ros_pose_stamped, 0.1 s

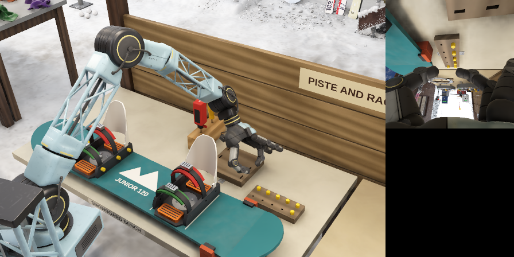R 617 -485 126, -27 -52 -81, 90 -44 -2, 36, tips 0 -36 160, 30 125 157, 0 23 160, -30 125 157. Base. Camera -652 -810 1239, 75 33 -58, 36 -93 -6
pose: {position: {x: 0.6174, y: -0.4847, z: 0.1256}, orientation: {x: 0.807, y: 0.505, z: -0.265, w: 0.153}}
gripper: {position: 0.0360}
thumb: {thumb_x: 0.0000, thumb_y: -0.0361, thumb_z: 0.1598}
index: {index_x: 0.0303, index_y: 0.1246, index_z: 0.1572}
middle: {middle_x: 0.0000, middle_y: 0.0232, middle_z: 0.1603}
ring: {ring_x: -0.0303, ring_y: 0.1246, ring_z: 0.1572}
base: {forward: 0.0000, left: 0.0000, turn_left: 0.000}

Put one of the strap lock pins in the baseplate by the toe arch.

pose: {position: {x: 0.6187, y: -0.4964, z: 0.0947}, orientation: {x: 0.802, y: 0.501, z: -0.282, w: 0.166}}
gripper: {position: 0.0252}
thumb: {thumb_x: 0.0000, thumb_y: -0.0291, thumb_z: 0.1577}
index: {index_x: 0.0303, index_y: 0.1249, index_z: 0.1569}
middle: {middle_x: 0.0000, middle_y: 0.0187, middle_z: 0.1604}
ring: {ring_x: -0.0303, ring_y: 0.1249, ring_z: 0.1569}
